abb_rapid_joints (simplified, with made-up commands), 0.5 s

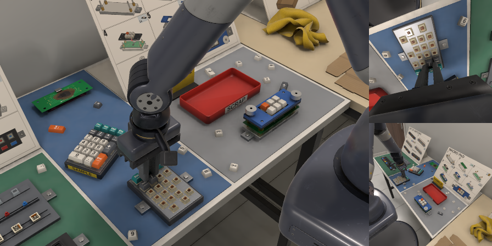R joints -34 46 101 -10 28 49, 418 217 848, 11 -2 -99, 12 99 -1, 14. Torso joints 540. Base. Camera -10 604 1477, 49 -57 -66, -76 -65 0
MoveAbsJ [-33.6,46.1,101.0,-9.7,28.4,49.0], v10, fine, tool0;
g_MoveTo 14.4;
Set_torso [539.5];
Set_base [0.0,0.0,0.0];

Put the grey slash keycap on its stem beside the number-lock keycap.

MoveAbsJ [-33.6,46.1,101.1,-9.8,28.4,49.1], v10, fine, tool0;
g_MoveTo 24.4;
